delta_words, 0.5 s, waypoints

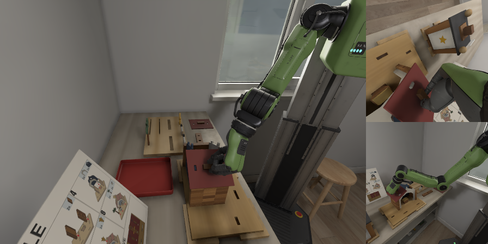R 102 359 364, -61 73 33, 9 47 -88, 4, tips 14 33 124, 16 59 126, 7 45 65, -10 42 58. Base. Camera 536, 2 50 87, 100 -4 0

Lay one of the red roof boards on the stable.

R left 1 up 5 near 3 tipaway 0 close 4t502508498i501492498m500500500r500500500 B500500500
